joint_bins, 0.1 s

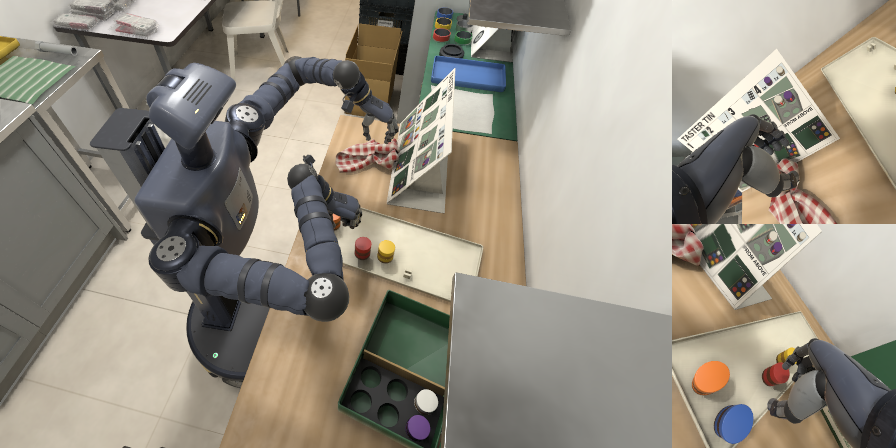R joints 95 12 -86 125 60 -100 94, 391 46 125, 3 -8 -100, 97 26 0, 32, tips 15 14 124, 15 79 125, 6 43 75, -10 40 66, -21 39 60. L joints 68 78 -41 127 76 -89 44, 450 329 204, 0 0 -100, -100 0 0, 40, tips 15 -19 124, 21 -74 125, 4 -75 125, -12 -75 122, -28 -77 109. Torso joints 580. Base. Camera 470 -594 1002, -10 58 -81, 99 16 0

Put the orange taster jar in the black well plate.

132 114 125 122 132 129 138 87 128 128 128 128 128 128 128 128 128 128 128 128 128 128 128 128 128 128 128 128 128 128 107 128 128 128 128 128 128 128 128 128 128 128 128 128 128 128 129 128 128 128
